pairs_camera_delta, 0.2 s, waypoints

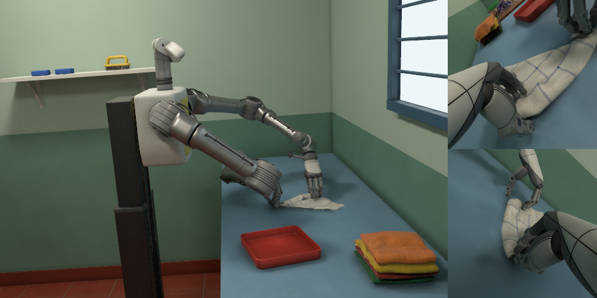R 205 221 1898, 18 96 23, 98 -19 5, 0, tips 18 44 133, 25 59 135, 7 62 135, -11 55 131. L 396 198 1983, 7 98 21, -8 -20 98, 51, tips 13 -17 134, 25 -84 135, 6 -84 136, -11 -85 131. Base. Camera 1482, -7 -97 -22

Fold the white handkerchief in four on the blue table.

R: position x=+0 y=+0 z=+0 grip=+1 thumb thumb_x=+0 thumb_y=+8 thumb_z=-3 index index_x=-1 index_y=-5 index_z=-2 middle middle_x=+0 middle_y=-2 middle_z=-1 ring ring_x=+0 ring_y=+0 ring_z=+0 | L: position x=+0 y=+4 z=+1 rotation rx=+0.0 ry=+0.0 rz=-0.1 grip=-1 thumb thumb_x=+0 thumb_y=+0 thumb_z=+0 index index_x=+0 index_y=+0 index_z=+0 middle middle_x=+0 middle_y=+0 middle_z=+0 ring ring_x=+0 ring_y=+0 ring_z=+0 | base forward=+0 left=+0 turn_left=+0.0
